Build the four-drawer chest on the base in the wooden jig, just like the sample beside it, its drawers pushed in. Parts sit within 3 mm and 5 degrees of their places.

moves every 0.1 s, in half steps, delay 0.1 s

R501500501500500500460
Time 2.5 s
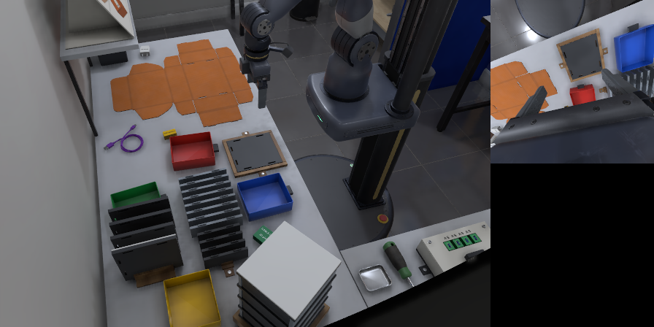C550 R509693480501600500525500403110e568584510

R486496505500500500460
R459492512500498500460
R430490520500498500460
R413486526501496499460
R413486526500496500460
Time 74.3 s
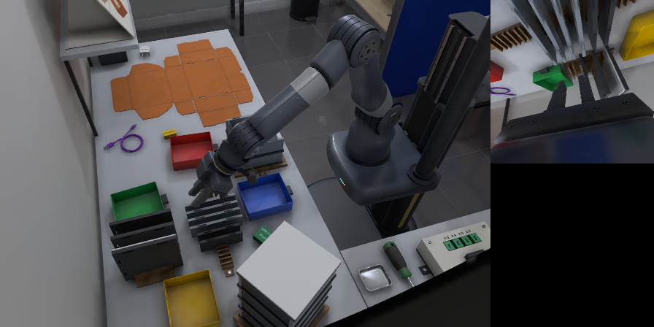C550 R465717398439578483528501404026e562634452

R472516471
R480514491497500506500
R487510498
hold
R499498501
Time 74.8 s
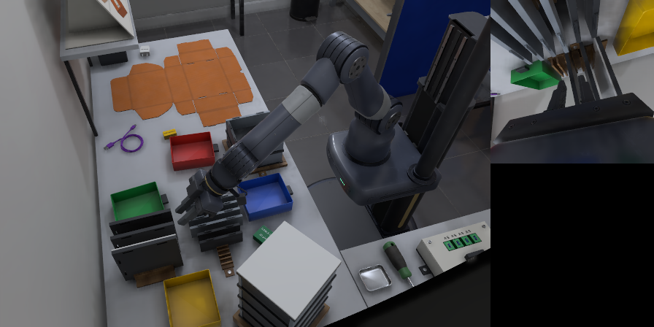C550 R458721389433571480529500404026e556639447

R500498503
hold
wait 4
R501498504
hold
hold
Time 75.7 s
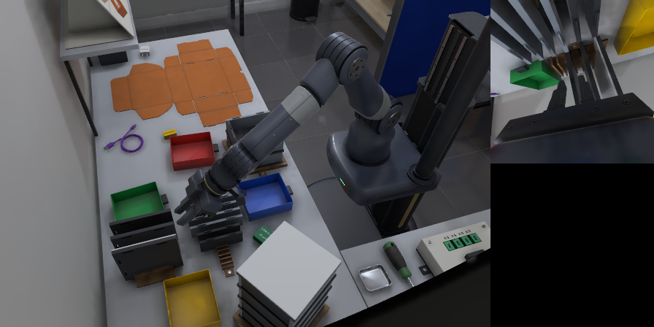C550 R457721390433571480529500404026e556640447

hold
R485516496
R468534492
R462542492
R468532492
R482520495
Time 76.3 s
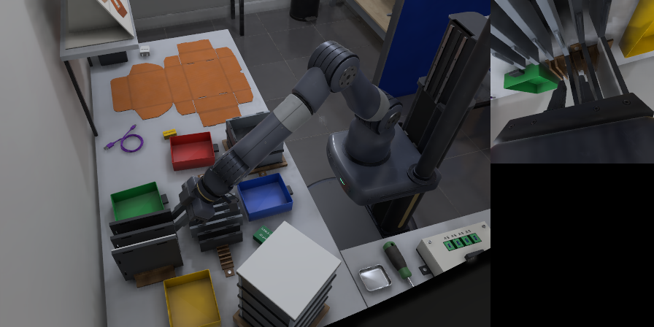C550 R452727388433571480529500404026e551645444

R492508500500500500474
R497500503
hold
R501498501
hold
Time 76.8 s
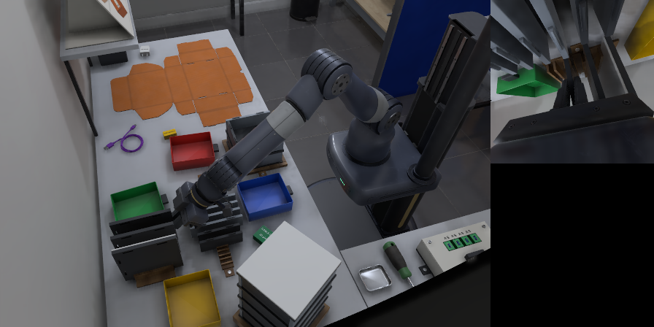C550 R449730387433571480529500404009e548648443

hold
R501494501
R501476501
R503454503
R504448507497500500500
R508452514493500496500
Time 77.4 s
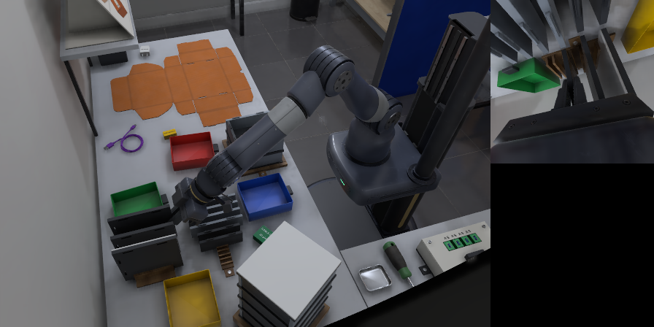C550 R449724387433572480529500404008e549646443

R516452531485500493500
R532448550476500487500
R546448564471500484500
R557450573468502481500
R565454576468502484500
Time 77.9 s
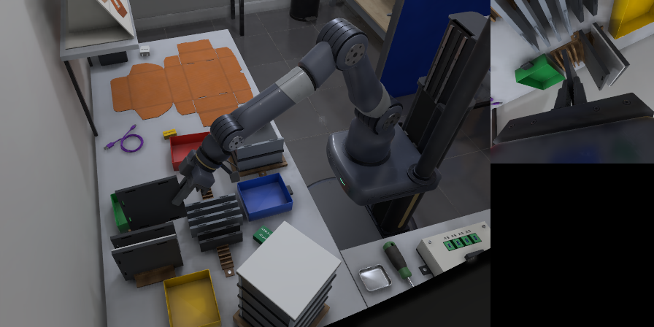C550 R457712399441573466527479406008e557636455

R568460576466502485500
R572466578466504485500
R575470578466504485500
R575474575468502487500
R574480573469502488500
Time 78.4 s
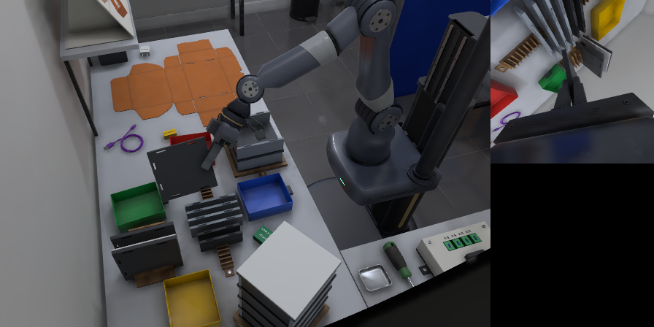C550 R475702419450567445520447417008e574624472

R574484570468502490500
R572488569468504490500
R572492572466504488500
R572496572466502491500
R574500573463502491500
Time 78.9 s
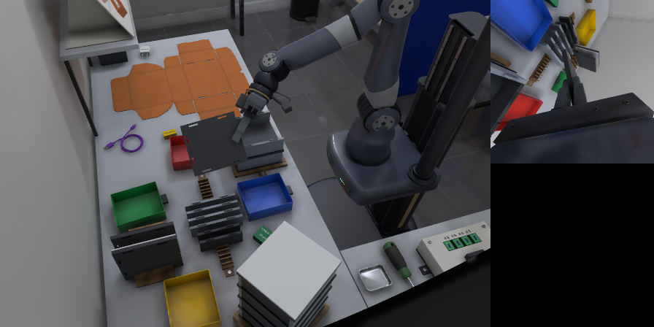C550 R495699438454552428511423437008e590620480

R571506573462502490500
R567512572461502491500
R564518572459502492500
R561526572456502492500
R553534569453502492500
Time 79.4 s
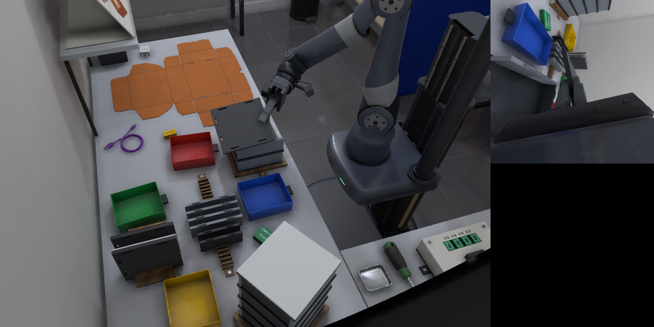C550 R513701457454526415504405468008e590620485

R537540559455500494500
R523540544463498497500
R514536526476498498500
R507532510
R504524501496500499500
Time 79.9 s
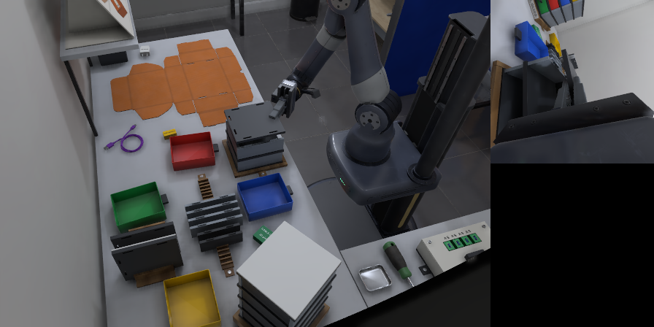C550 R520711470454500411501400499008e569629506

R503516500
R501508501
hold
R500500500
hold
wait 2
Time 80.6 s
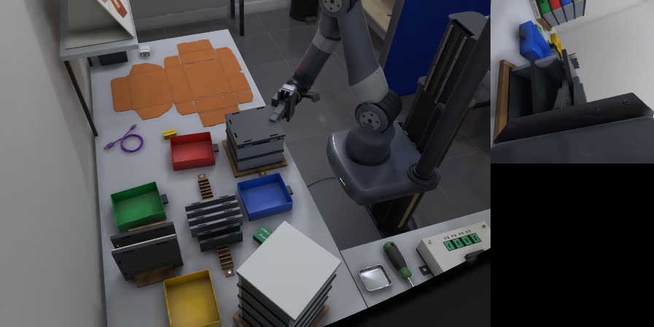C550 R520714470454500411500400500008e565632509

hold
hold
R500500497
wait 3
R501502501
R501504501499500501500
R500504500
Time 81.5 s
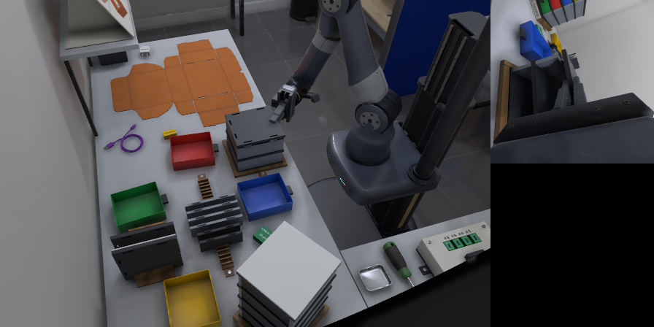C550 R520714470454500411500400501008e564633510

R500504500
R500504500
R500506500
R500508500
R501506499
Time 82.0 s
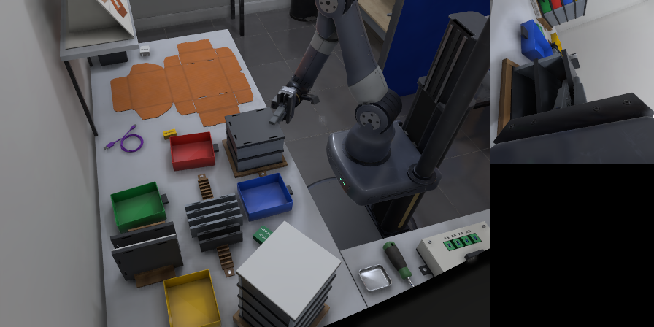C550 R520716470454499411500400501008e562634511

R501504499
hold
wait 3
R500500500500500500517
hold
hold
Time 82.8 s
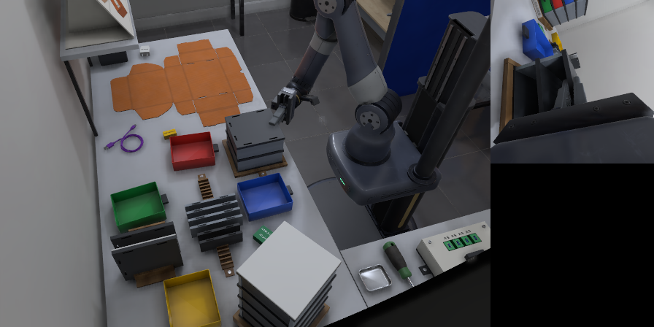C550 R520717469454499411500400500010e562635511

hold
hold
hold
R511500511
R528500529
R538496539500500500490
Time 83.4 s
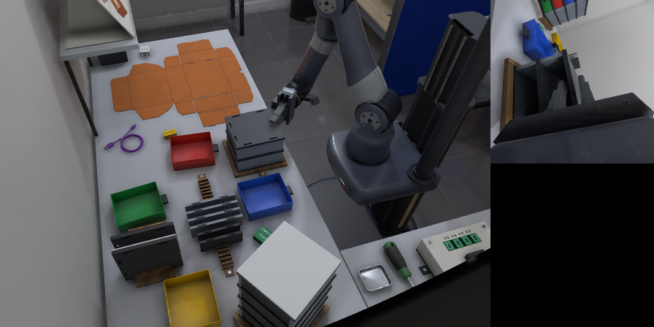C550 R521717470454499411500400501025e562635512

R535492533501498499500
R529482522509494497500
R525462509517488497500
R513454490525484498500
R495456472533482496500
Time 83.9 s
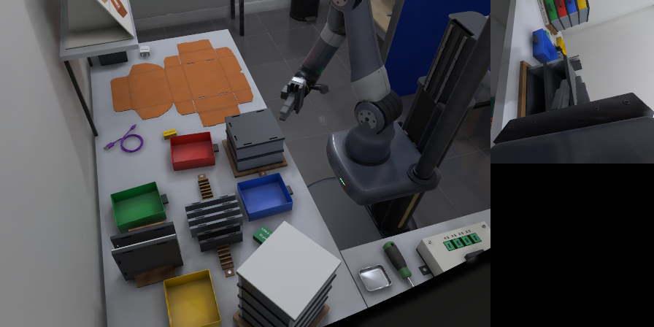C550 R529712478458506410499400494015e573629511

R474468450540480495500
R454478433545478495500
R442488423547478496500
R435496418545478498500
R432504421542482498500
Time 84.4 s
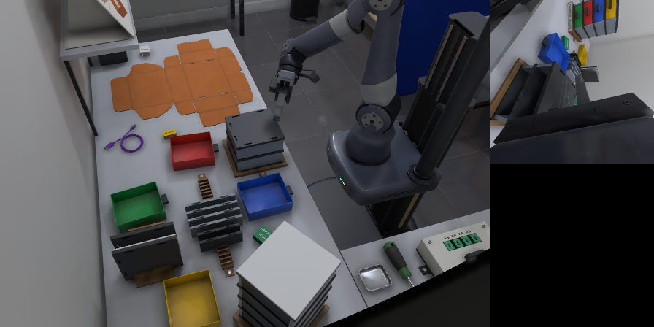C550 R521705463476542412500410457015e588621488

R429508421544484499500
R429514421542484501500
R428520422541484499500
R429524427541484499500
R432528427541484499500
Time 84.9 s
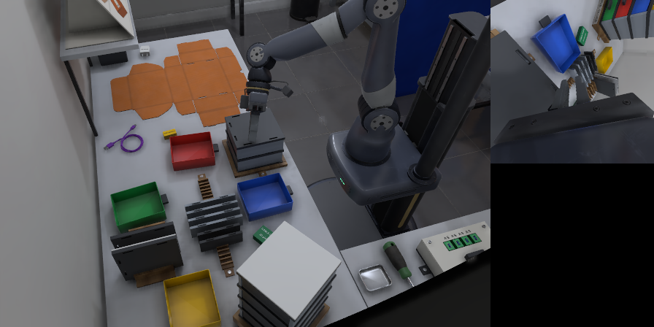C550 R503708442490573433509433426015e581622481

R433532428541486499500
R437534433542486498500
R440538435544486499500
R440544435547486499500
R449548444547488499500
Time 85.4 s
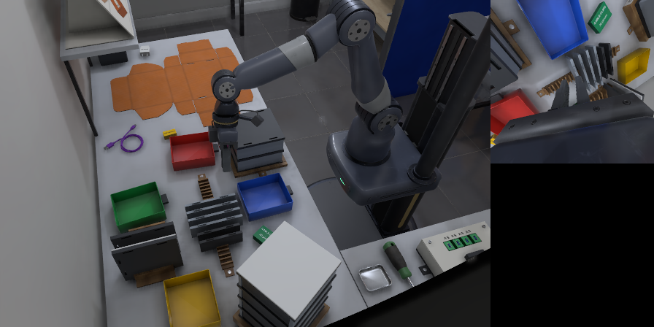C550 R485716423499594466520467408015e561630468

R460550456544488499500
R474546470534490501500
R487540487517496500500
R497530497506498500500
R499516501
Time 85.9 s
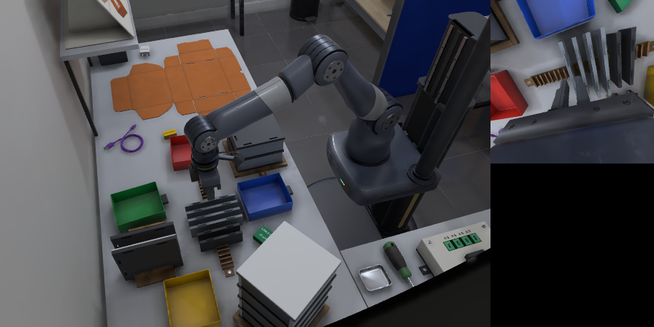C550 R476729413501600500528499404015e546645451

R500506500
R501502501500500500500
hold
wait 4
R501496504
hold
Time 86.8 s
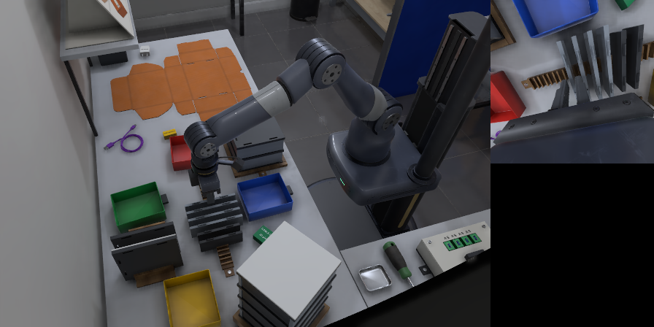C550 R476732412501600500529500404015e545646451

hold
hold
R503516503
R503532503
R501536501
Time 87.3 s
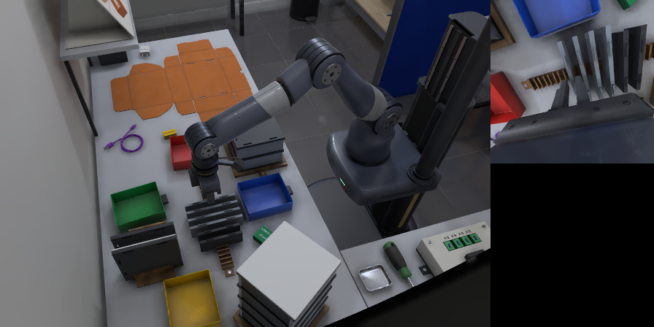C550 R476734413502600500529500404015e545646451

R501528501
R501518501
R501512501
hold
hold
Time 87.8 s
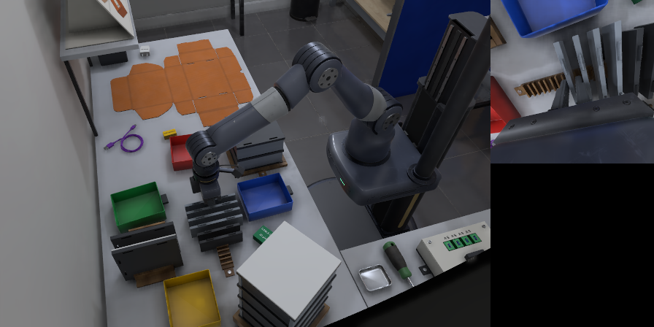C550 R476740413502600500529500404015e543648450

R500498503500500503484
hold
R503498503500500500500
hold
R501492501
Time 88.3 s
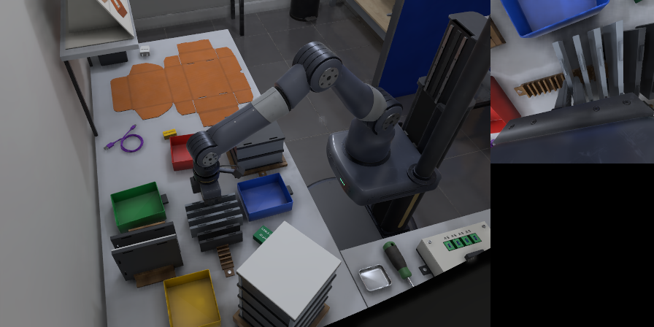C550 R476740413501600500529500404007e543648450

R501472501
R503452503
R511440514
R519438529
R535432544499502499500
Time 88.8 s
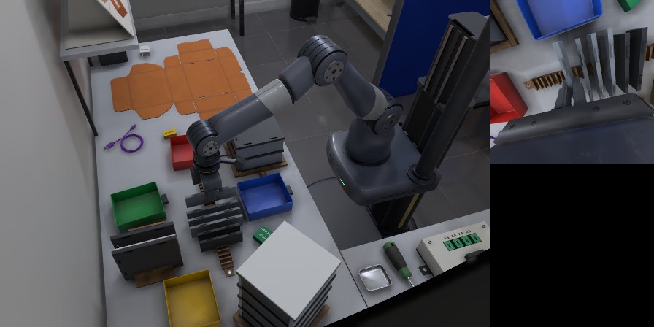C550 R477730415501600500529500404008e546645452

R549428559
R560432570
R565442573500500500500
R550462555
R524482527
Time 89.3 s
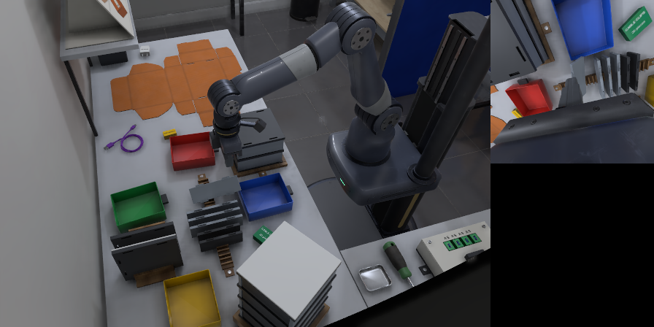C550 R491713431501600499528499404000e562631463

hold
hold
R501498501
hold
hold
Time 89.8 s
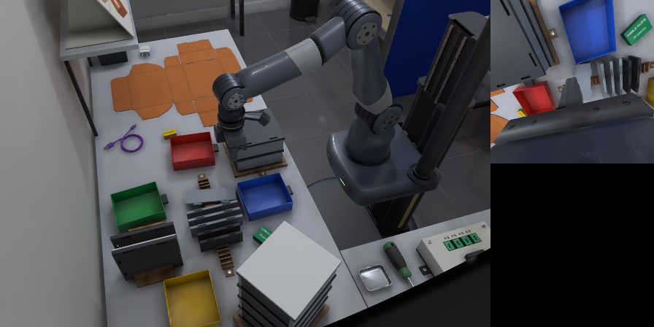C550 R492712433501600499528499404000e565629465

R497502500499500501540
R482520490499506501540
R464540480500512500540
R447558468501514499540
R436568462503516500540
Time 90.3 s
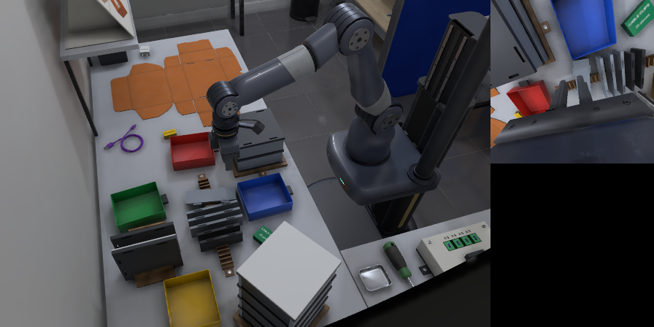C550 R487718430501600499523499403025e561631463

R441566465501516501532
R454558472500514500500
R475544485499508501500
R493536496499504501500
R501522501
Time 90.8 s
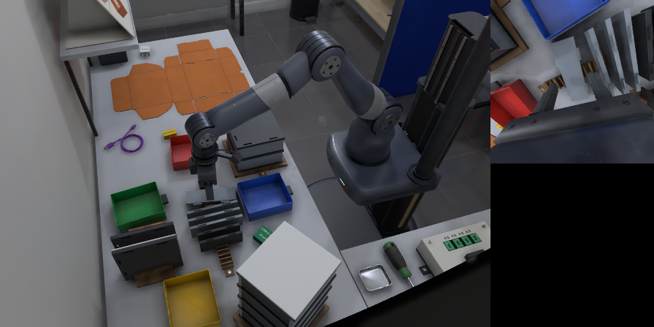C550 R475734422501600500512500401062e545644455

R501512501
hold
hold
hold
R501510501
R501522501
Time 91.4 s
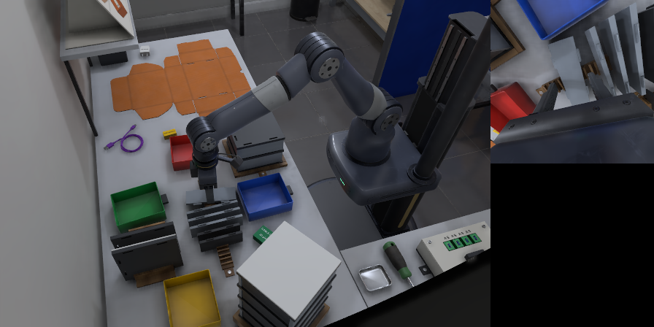C550 R475737422501600500511500401062e545645455

R503522503
R503516503
R501512501
R501510501
hold
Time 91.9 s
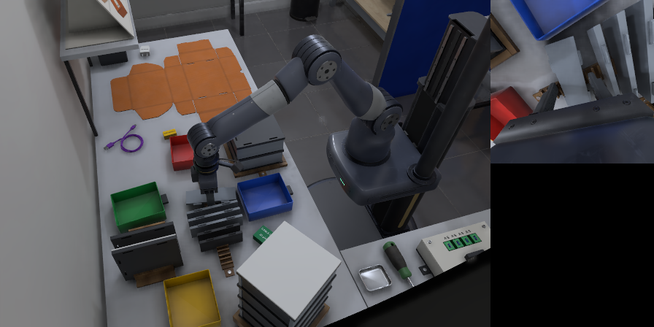C550 R475742422501600500511500401062e543646454

hold
R501500501500500500460
R501500501500500500460
R500500500500500500460
R501500501500500500460
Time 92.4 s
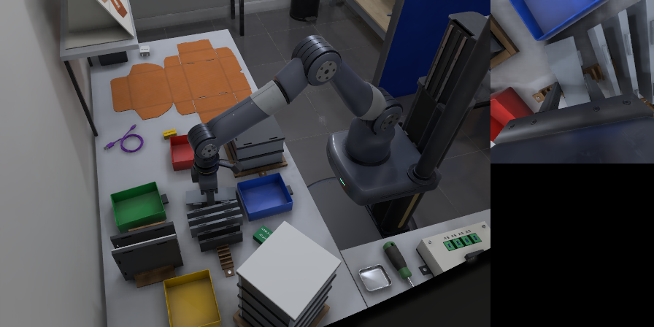C550 R475742422501600500511500401045e543646454

R501496501500500500490
R501476501500500500490
R504450501500500500490
R518438502500496500500
R534438506500490500500
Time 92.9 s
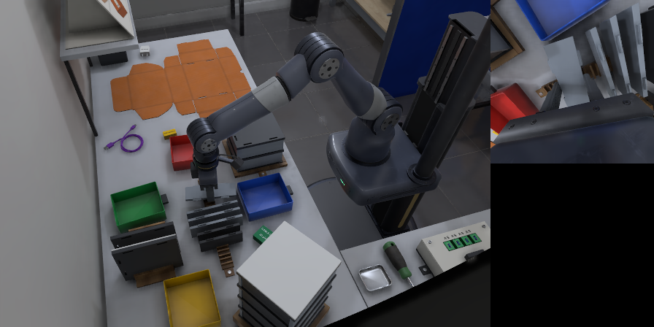C550 R475736422501600500512500401045e545645455

R551434518500486500500
R563428528500484500500
R570430541503482500500
R570438552503482500500
R568450562501482499500
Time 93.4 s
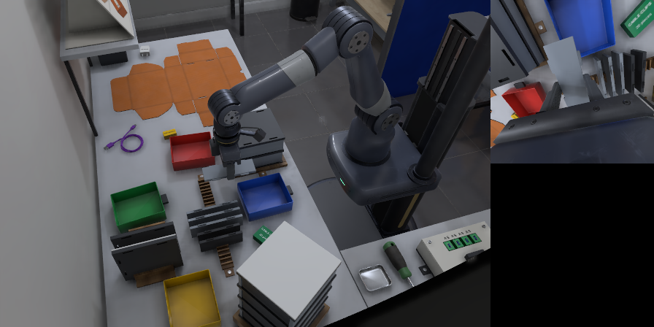C550 R491718429500600501526501403045e560632461

R570456572499482499500
R568468579499482499500
R565482579501482499500
R551500564501482499500
R536516549500486500500
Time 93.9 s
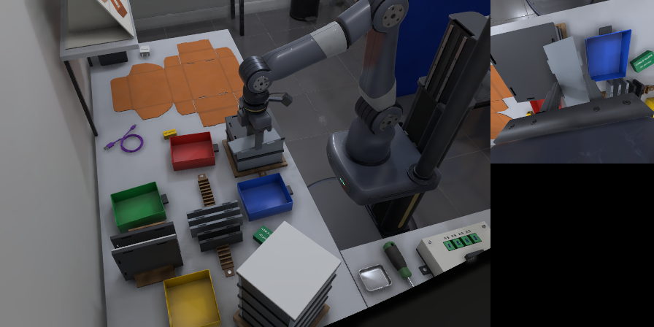C550 R508710448500600501542501409045e581622473

R518524527500492500500
R508526511
R500520503
R499512501
hold
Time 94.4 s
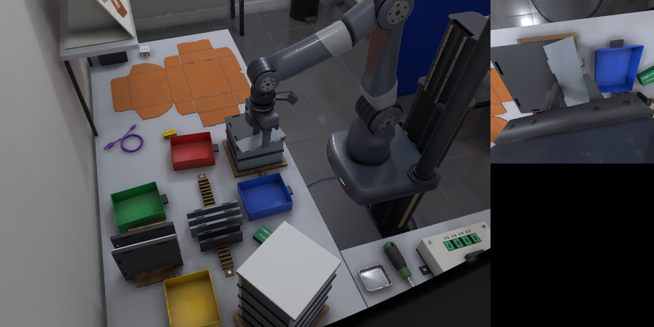C550 R512716453500600501547500412045e584621475

hold
R501500501500500500513
hold
hold
R500500500
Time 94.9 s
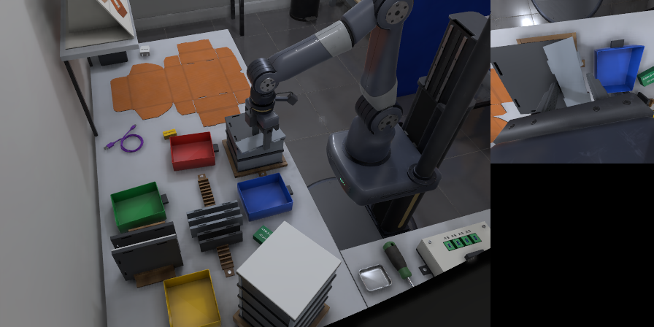C550 R512716453501600501547500412058e584621475

R500498500
R500482500
R500466500504500501500
R503466497517500509500
R507476493531500515466
